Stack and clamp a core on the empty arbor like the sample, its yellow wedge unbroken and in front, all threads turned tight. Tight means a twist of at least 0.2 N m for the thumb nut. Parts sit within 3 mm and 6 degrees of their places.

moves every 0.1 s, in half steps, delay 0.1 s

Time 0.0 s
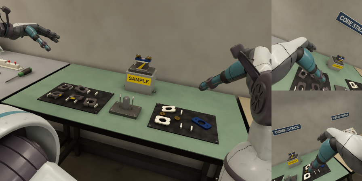C526 R561539385471550582573456553119t521486652i530630654m506630655e552636298 L404562500585551512508511401119t521513652i530370654m506370654e300636449

hold
B500498500
B501493501
B501487502
B502480503
B503474504
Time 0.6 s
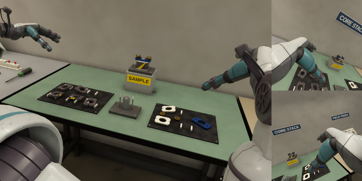C526 R564539385471550582573456553119t521486652i530630654m506630655e554636298 L407562500585550513508511401119t521513652i530370654m506370654e302636448

B503469504
B503467505
B503465505
B504464505
B504465505
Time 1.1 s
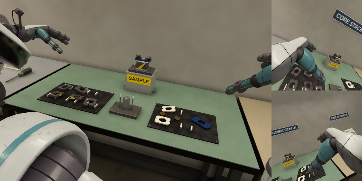C526 R580539383470550581572456554119t521486652i530630654m506630655e570636296 L420562495585550514510511401119t521513652i530370654m506370654e315636443

B503468505
B503472504
B502477504
B502482503
B501488502
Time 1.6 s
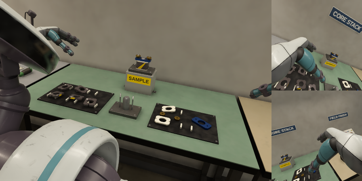C526 R594539381468550581571456555119t521486652i530630654m506630655e586636295 L432562491585551516511511401119t521513652i530370654m506370654e329636437

hold
hold
hold
hold
hold
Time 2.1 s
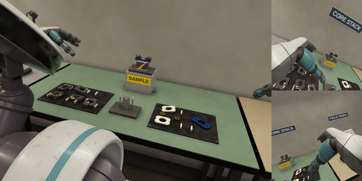C526 R595539381468550581571456555119t521486652i530630654m506630655e589636295 L433562491585550516512511401119t521513652i530370654m506370654e331636436

hold
R499504508498498494500t500503501i500497501m500497500 L498500501504502505500t500497501i500503501m500503500
R496506521496494488500t500506501i500493501m500493500 L494498502506506511500t500494501i500507501m500507500
R495510535494490479500t500510501i500490501m500490500 L491498502510510515500t500490501i500510501m500510500
R494514543492488473500t500511501i500490500m500489500 L491498502513512520500t500489500i500510500m500511500
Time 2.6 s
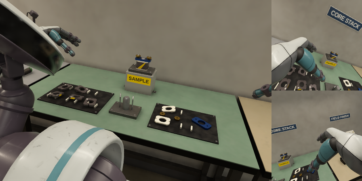C526 R595540384469553579566453558113t521491653i530624655m506625654e589636295 L433562491583554515508515401113t522509653i530376655m506375654e330635436

R493518549491486469500t500511500i500491500m500489500 L491498502517514525500t500489500i500509500m500511500
R491518553492486468500t500510500i500490500m500489500 L488496502517516528500t500490500i500510500m500511500
R491518556491486466500t500510500i500490500m500489500 L488496502518516529500t500490500i500510500m500511500
R491518556491486466500t500510500i500490500m500489500 L490496503518516529500t500494500i500510500m500511500
R491518556491484466500t500503500i500499500m500499500 L488496502517516528500t500495500i500504500m500505500
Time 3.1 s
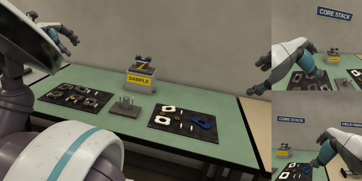C526 R593545398478568570543442570080t522507654i530608655m506608654e592630293 L430562492569571514490529405080t522493653i530392655m506392654e324626437

R491520556491484466500t500512500i500494500m500497500 L488498502517516528500t500496500i500504500m500504500
R491520556490486465500t500499500i500499500m500498500 L488498502518516526500t500496500
R491518556490486465500t500502500i500497500m500496500 L490498500518516526500t500498500i500501500
R491518556491484466500t500506499i500495499m500496499 L490498500518516529500t500492500i500505500m500503500
R491520556491484466500t500500499i500499500m500499500 L490498500518516529500t500499500i500501500m500501500
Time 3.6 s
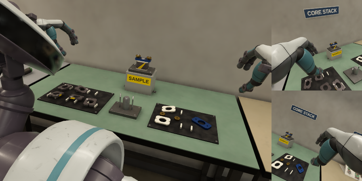C526 R591551412492579561513441579069t521513654i530603655m506603655e597618292 L426562492551584518468539413070t522488653i530397655m506398655e319617438

R489520554491486466500t500499500 L491498502517516528500m500499500
R488520556491486466500 L490498500517516528500m500499500
R488520556491484466500 L490498500518516526500m500499500
R488518553492484468500 L490500500518516526500
R491514540495488474500 L492500499513512520500
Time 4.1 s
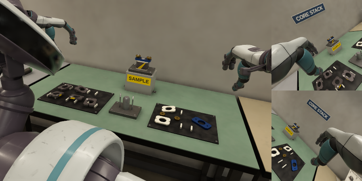C526 R589557426510584553484449585068t521514653i530602655m506602654e602597288 L423562493532591527446540426068t522486653i530398655m506398655e317609440

R495510527496492482500 L494500499508508514500
R496506521497494487500e489378457 L497498500506506511500
R498506520498494488500e481362456 L497498500506506511500
R495506519498494488500 L494500499506506511500
R495510527496492485500e479390496 L493502501510508515500
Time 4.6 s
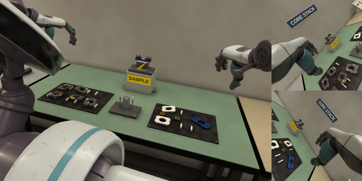C526 R588560433520584550471456585068t521514653i530602655m506602654e601563278 L421562493522592532436538434068t522486653i530398655m506398655e316606441

R495516539493490478500e478380517 L494502502515514522500
R492514542494490477500e481400528 L493500501518516526500
R492512532495492481500 L489502499517516528500
R495506517498494488500 L490500497517516528500
R498502507 L490500497518516529500
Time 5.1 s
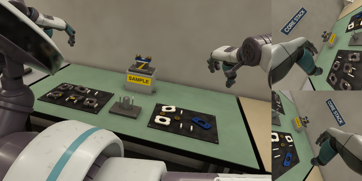C526 R587563442531582547458467585068t521514653i530602655m506602654e596538282 L418563493506590543421531447068t522486653i530398655m506398655e315601441

L493500498517516528500
L492502499515514526500
L492504499513512520500
L493502501510508515500
L496500501505506509500
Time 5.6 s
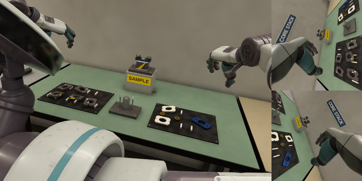C526 R587563442531582548457467584068t521514653i530602655m506602654e596537283 L416563493493583555410518461068t522486653i530398655m506398655e314598441

hold
L500500500500500500500
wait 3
Rt500496500i501505500m500502500
Rt500488501i502513501m501510501
Rt500479500i503523500m502520501
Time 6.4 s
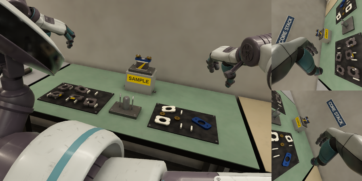C526 R587563442531582548457467584069t521513653i530603655m506602654e596537283 L415563493491582557409516463068t522486653i530398655m506398655e314597441

Rt501481500i503522499m503524500
Rt500484498m502518499
hold
hold
hold
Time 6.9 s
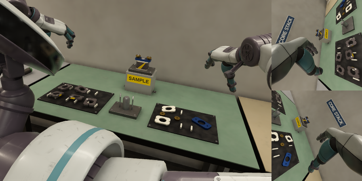C526 R587563442531582548457467584119t521487652i533628654m509629655e596537283 L415563493491582557409516463068t522486653i530398655m506398655e314597441

R497504500496494498500t500505502i500498501m500498500
R494508502495488497500t500509502i500495501m500495500
R489516506491480495500t500511501i500491500m500492500
R485522507487474493500t500511500i500490500m500490500
R481524508485470491500t500510500i500491499m500489500
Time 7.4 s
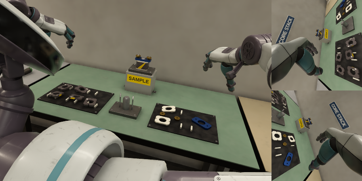C526 R585565442530583547449471581108t521495654i533622655m509625655e596538285 L415563493491582557409516463068t522486653i530398655m506398655e314597441

R481524508484468492500t500510500i500491500m500489500
R481526508484466492500t500510500i500490500m500489500
R479526509484466492500t500510500i500490500m500489500
R479526509484466492500t500503500i500496500m500495500
R479524509484466492500t500502500i500496500m500495500
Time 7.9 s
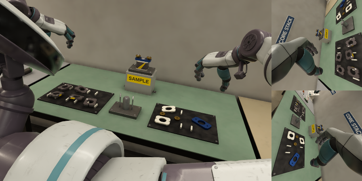C526 R580572444523587543426487566076t521511653i533606655m509608655e598536294 L415563493491582557409516463068t522486653i530398655m506398655e314597441

R479526509483466491500i500499500m500499500
R479526509483466491500t500509499i500495499m500495499
R480526511483466491500t500501500i500498500m500498500
R480526511484466492500t500504500i500497500m500497500 L500500500
R479526509484466492500t500497500i500501500m501500500
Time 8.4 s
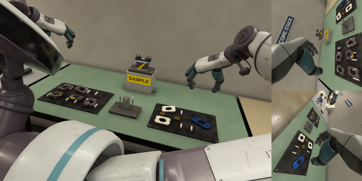C526 R574578446519591537409503540064t521517653i533601654m509602654e597530308 L415563493491582557409516463068t522486653i530398655m506398655e314597441

R479526509483468491500
R479526509483468491500t500498500
R477526510483466491500
R477526510484466492500
R479526509487466493500
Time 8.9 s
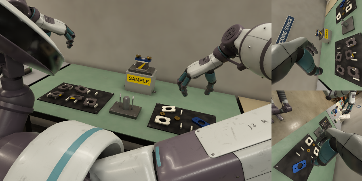C526 R568586448516595528401514509067t521514653i533602654m510602654e594525324 L415563493491582557409516463068t522486653i530398655m506398655e314597441

R479528509486464496500
R479526509488464497500e484492561
R479526509489464499500e483494559
R479526509490464500500e486502557
R479528509490464500500e495522558
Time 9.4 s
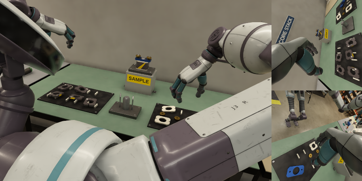C526 R563593450512597522405517475067t521514653i533602654m510602654e590523340 L415563493491582557409516463068t522486653i530398655m506398655e314597441

R482526509490464500500e496528557
R481528508489462499500e493528556
R480526511489462499500e493534559
R477526510489464499500
R479528509490464500500
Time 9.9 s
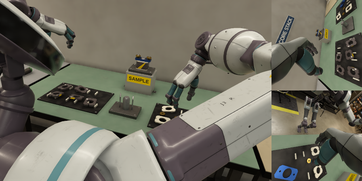C526 R557600452505599516419513443067t521514653i533602654m510602654e589530355 L415563493491582557409516463068t522486653i530398655m506398655e314597441

R479526509490462500500
R479526509490462500500
R477526510489464499500
R477528510489464499500
R477528510490464500500
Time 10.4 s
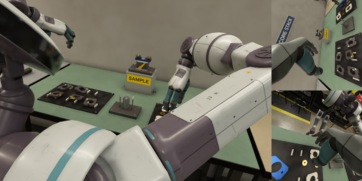C526 R551607454500600508443506418067t521514653i533602654m510602654e583533369 L415563493491582557409516463068t522486653i530398655m506398655e314597441

R479528509492464499500
R482528506492468499500
R485526507493476498500
R491522505494484499500
R494516502497490500500
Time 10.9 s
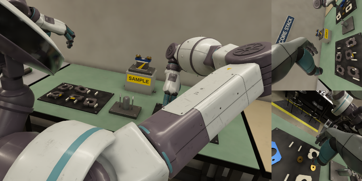C526 R546614456499600500470499405067t521514653i533602654m510602654e577536380 L415563493491582557409516463068t522486653i530398655m506398655e314597441

R498510501
R500504500
hold
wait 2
R499510498
R496520495
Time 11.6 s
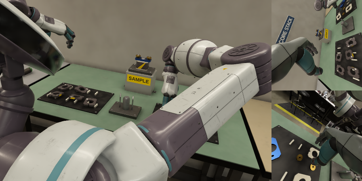C526 R545616456500600498474498403067t521514653i533602654m510602654e576537382 L415563493491582557409516463068t522486653i530398655m506398655e314597441

R495532494
R495538494
R498540494
R500536497
R500528500
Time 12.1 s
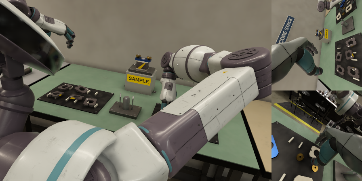C526 R544625455500600498474498403067t521514653i533602654m510602654e577540383 L415563493491582557409516463068t522486653i530398655m506398655e314597441

R500520500
hold
R500510500
R500510500498500501500
hold
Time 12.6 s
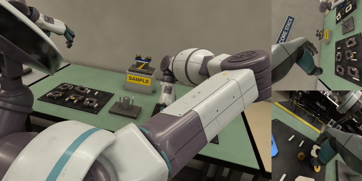C526 R544628455500600500474500403067t522514653i533602654m510602654e577541383 L415563493491582557409516463068t522486653i530398655m506398655e314597441

hold
R501506502t500502500i500498500m499499500
R501502502t500505500i500495500m500495500
Rt500505500m500492500
Rt500505500i500495500m500496500
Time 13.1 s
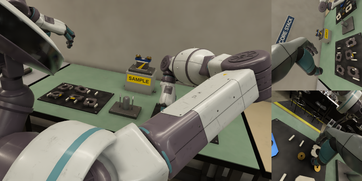C526 R544628455500600500474500403063t521515653i533598654m509599654e578541382 L415563493491582557409516463068t522486653i530398655m506398655e314597441

R497502500t500505500i500496500m500496500
Ri500496500m500496500
Rt500505500i500496500
Rt500505500
Rt500506500
Rt501517498i500494499m499494499
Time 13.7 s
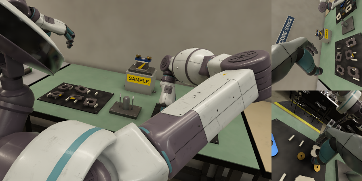C526 R544628455500600499474499403054t521518653i533592654m509592654e577541383 L415563493491582557409516463068t522486653i530398655m506398655e314597441

Rt502527495i499489498m499489497
Rt502525495
R500500500t501522496i499489498m500489497
R500490500t501519497m500490498
R499478498500502500500t501517498i500490499
R496466501500510500500t501516498i500491499m500491498
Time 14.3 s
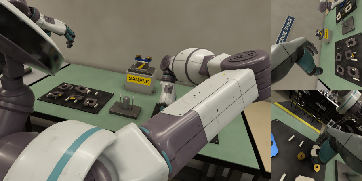C526 R544627455500600499474499404051t522521653i533592654m509592654e577541383 L415563493491582557409516463068t522486653i530398655m506398655e314597441

R492462503500516500500t501514498i499492499m500492498
R489466506500524500500t501513498i499494499m500494498e505498493
R488472507500532500500t501512498i499495499e514514489
R485478507500536500500t500511499m499495499e514514489
R485482507500538500500
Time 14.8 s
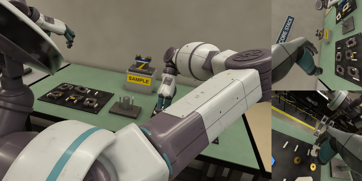C526 R541618456500600499454499411052t522520653i533592655m509592654e579540380 L415563493491582557409516463068t522486653i530398655m506398655e314597441

R483480508500540500500t501512499e513506484
R483480508501540502500e521520481
R483482508501538502500e519516479
R485482507501538502500e519516479
R483480508500538500500e521522478
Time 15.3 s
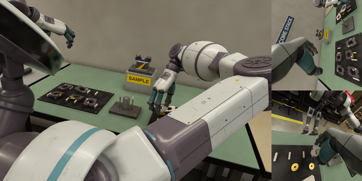C526 R537613458500600499426500432052t521520653i533592654m509592655e582543376 L415563493491582557409516463068t522486653i530398655m506398655e314597441

R483480508500540500500
R483480508501540502500
R483480508501538502500
R485482507501538502500
R483480508503538500500
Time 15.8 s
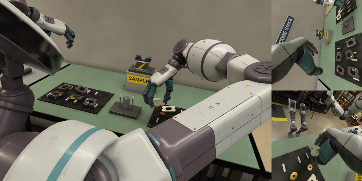C526 R532607460500600499407500462052t521520653i533592654m509592655e586544371 L415563493491582557409516463068t522486653i530398655m506398655e314597441

R483480508503540500500
R482480506501540502500
R483480508501538502500
R485480507503538500500
R485482507503538500500
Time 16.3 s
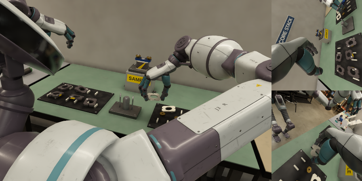C526 R528602463500600499400500497052t521520653i533592654m509592655e589540364 L415563493491582557409516463068t522486653i530398655m506398655e314597441

R483482508503540500500
R480484511501540502500
R479490509500538500500
R477494510502538499500
R477498510503538500500
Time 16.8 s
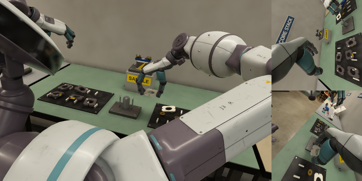C526 R523599465500600499405501533052t521520653i533592654m509592655e590534357 L415563493491582557409516463068t522486653i530398655m506398655e314597441

R476500511503538500500
R476500511503540500500
R476500511503540500500
R475500510503538500500
R475500510502538499500e466436496
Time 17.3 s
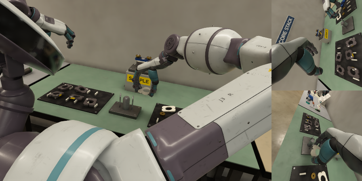C526 R517598468500600500423500564052t521520653i533592654m509592655e587525354 L415563493491582557409516463068t522486653i530398655m506398655e314597441

R476498511502538499500e463438499
R476498511502538499500e470454501
R476502511502540499500e474464505
R476502511502540499500e472464510
R474498513502538499500e469464512
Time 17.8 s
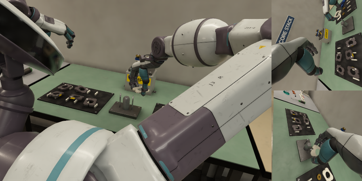C526 R510599471500600500451500587052t521520653i533592654m509592655e579512354 L415563493491582557409516463068t522486653i530398655m506398655e314597441

R474500513502538499500e470470516
R474500513502538499500e474478518
R476500511502540499500e479488522
R476500511502540499500e485500527
R474500513502538499500e492512532
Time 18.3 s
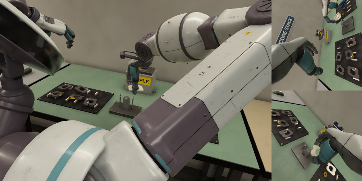C526 R504598474500600500484500599052t521520653i533592654m509592655e572506358 L415563493491582557409516463068t522486653i530398655m506398655e314597441

R476500514502538499500e494520538
R477500513502538499500t500511498m501494498e492520542
R476504511502536499500e494524543
R481510508502530499500e499534541
R487518506500522500500t500513499e506542536
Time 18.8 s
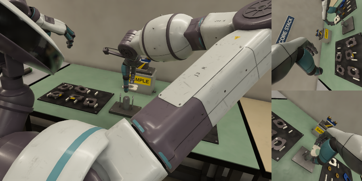C526 R497599477500600501517499598052t521520653i533592654m510592654e570511368 L415563493491582557409516463068t522486653i530398655m506398655e314597441

R494518505500512500500t500514498i499494499m499493498e508538527
R497518502500506500500e508528517
Re505516509
R499504498
hold
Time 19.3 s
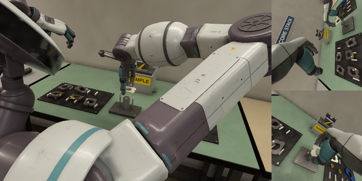C526 R496602478500600501526499597051t521520653i533592654m509592654e572519374 L415563493491582557409516463068t522486653i530398655m506398655e314597441

hold
R500500500
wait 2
R499506498e505512503
R498514497e511524507
R498522497e512530508
R495524497502500499500e512528508
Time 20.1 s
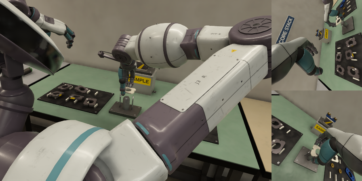C526 R496604477500600501526499597051t521520653i533592654m509592654e573522375 L415563493491582557409516463068t522486653i530398655m506398655e314597441

R495522497e513534510
R498518497e513532507
R500514500e512528506
R500510500t501513498e511524504
R500506500
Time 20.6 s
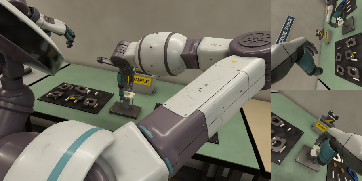C526 R495609477501600502526498597051t521520653i533592654m509592654e576530377 L415563493491582557409516463068t522486653i530398655m506398655e314597441

hold
hold
Rt502514498
hold
hold
R500514500
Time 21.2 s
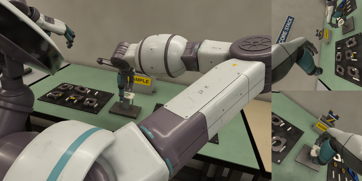C526 R495610477501600502526498597051t522520653i533592654m509591654e577531378 L415563493491582557409516463068t522486653i530398655m506398655e314597441

R500528500
R500546500
R501554502t500513499i500496500m500496500
R501564502t500511499i501499500m500501502
R502578503t500510499i501500501e505542519
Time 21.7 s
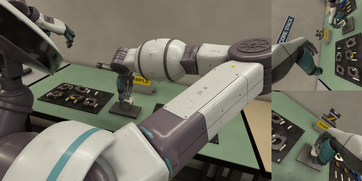C526 R495614477501600504526496597044t522521653i532587653m509584650e577533379 L415562493491582557409516463068t522486653i530398655m506398655e314597441

R503582500t500509499i500499500m500505505e509552518
R502578496t500508499e510550515
R502504506498500501500m501510513e500500500 L503504508
Rm501510515e496488498
hold
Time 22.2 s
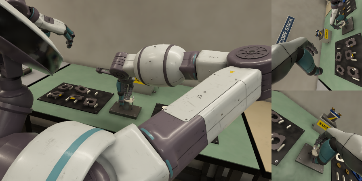C526 R495616478503600507525492596044t522520653i533588654m508579643e577537380 L415563493491582557409516463068t522486653i530398655m506398655e314597441

Rm500500501
Rm500499500
Rt499503501i501504501m500504501
Rt499503501m500504501
Rt499504500
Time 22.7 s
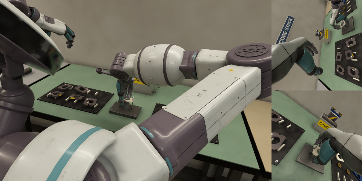C526 R495618478502600507526493596046t522522653i533588654m509588654e577537380 L415563493491582557409516463068t522486653i530398655m506398655e314597441

hold
R502496503500500500500t499507499
Ri500501500m500501500
Rt499503499i500505500m500505500
Rt499499499i500508500m500508500
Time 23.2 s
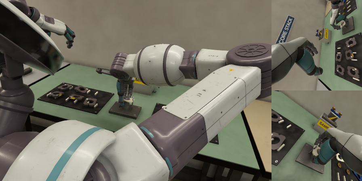C526 R495618478502600507526493596050t522521654i534592655m509591654e577536380 L415563493491582557409516463068t522486653i530398655m506398655e314597441

Rt498496499i500508500m500508500
R501496502t498496500
hold
Rt499498500
Rt501499500
